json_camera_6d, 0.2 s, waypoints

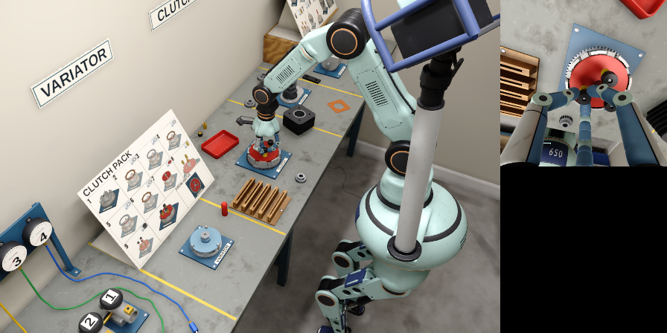R 53 -63 1522, 0 71 71, 63 -55 55, 15, tips 0 -15 146, 15 6 146, -12 10 146. Base. Camera 1111, 0 -71 -71
{"arm": {"position": [0.053, -0.063, 1.522], "rotation": [-0.775, -0.448, 0.445, 0.631, -0.547, 0.550], "gripper": 0.015, "thumb": [0.000, -0.015, 0.146], "index": [0.015, 0.006, 0.146], "middle": [-0.012, 0.010, 0.146]}, "base": [0.000, 0.000, 0.000]}

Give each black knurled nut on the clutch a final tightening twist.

{"arm": {"position": [0.052, -0.063, 1.522], "rotation": [-0.747, -0.471, 0.469, 0.665, -0.527, 0.530], "gripper": 0.000, "thumb": [0.000, 0.000, 0.139], "index": [-0.010, -0.001, 0.133], "middle": [0.005, -0.009, 0.133]}, "base": [0.000, 0.000, 0.000]}
